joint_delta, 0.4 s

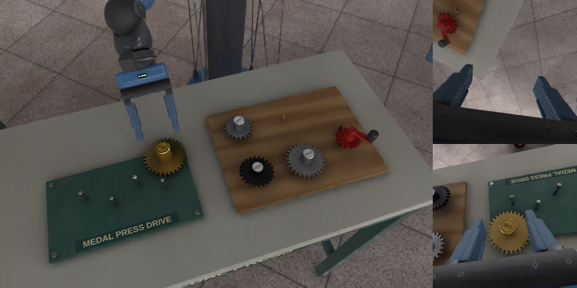R joints 30 -7 97 29 -49 140, 519 -377 99, 75 -2 -66, -2 -100 0, 62. L joints -4 26 89 0 -107 19, 606 179 216, 14 -1 -99, -25 97 -5, 94. Torso joints 832. Camera 908 -384 637, -50 17 -85, 33 94 -1

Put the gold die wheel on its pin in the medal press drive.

R492510461506535493486 L500501499500500500500
